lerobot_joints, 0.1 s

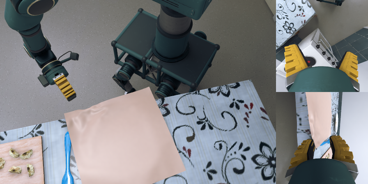R joints 117 70 -12 89 -95 -88 91, -73 -566 65, 86 -33 -39, 37 -14 92, 41. L joints -31 43 -2 90 -19 58 42, 533 -66 405, 0 0 -100, 0 100 0, 87. Torso joints 229. Camera 318 -744 839, -24 36 -90, 84 54 -1
{"right_j1.pos": 117.0, "right_j2.pos": 69.9, "right_j3.pos": -12.2, "right_j4.pos": 88.9, "right_j5.pos": -94.9, "right_j6.pos": -88.3, "right_j7.pos": 91.3, "right_grip.pos": 47, "left_j1.pos": -31.1, "left_j2.pos": 43.3, "left_j3.pos": -1.5, "left_j4.pos": 90.4, "left_j5.pos": -19.2, "left_j6.pos": 58.1, "left_j7.pos": 41.9, "left_grip.pos": 100, "t1.pos": 228.6}

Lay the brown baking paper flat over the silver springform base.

{"right_j1.pos": 117.4, "right_j2.pos": 65.9, "right_j3.pos": -15.9, "right_j4.pos": 93.9, "right_j5.pos": -96.4, "right_j6.pos": -92.0, "right_j7.pos": 89.8, "right_grip.pos": 58, "left_j1.pos": -31.1, "left_j2.pos": 43.6, "left_j3.pos": -1.6, "left_j4.pos": 90.4, "left_j5.pos": -19.3, "left_j6.pos": 57.8, "left_j7.pos": 41.9, "left_grip.pos": 100, "t1.pos": 231.0}
